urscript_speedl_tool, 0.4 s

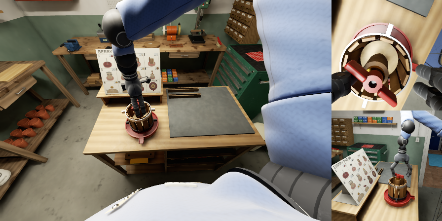R -150 449 412, 0 100 -1, 36 -1 -93, 89, tips 0 -56 177, 15 55 178, -15 55 178. Base. Head -10 50. Camera 1544, 0 77 64, 100 0 0

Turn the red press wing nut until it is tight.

speedl(in_tool([0.041, 0.145, -0.001, -0.01, 0.00, -0.24]), a=5)
rq_move(104)
set_thumb([0.000, -0.002, 0.000])
set_index([0.000, 0.000, 0.000])
set_middle([0.000, 0.000, 0.000])
set_base([0.000, 0.000, 0.003])
set_head([0.00, 0.00])
